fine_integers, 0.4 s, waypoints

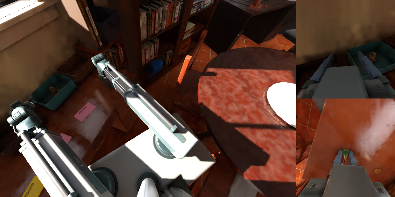R 603 -70 12, 0 0 -100, 53 85 0, 22. L 640 391 153, 86 32 -41, 35 -94 0, 80. Camera 18 -35 696, 43 -27 -86, -53 -85 0
60331,-7024,1202,-8640,-30181,-7,2213,63982,39074,15314,-24462,-4357,-15885,8000

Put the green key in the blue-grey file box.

60443,-7065,2725,-8643,-30168,13,1670,63997,39055,16901,-24465,-4354,-15879,8000
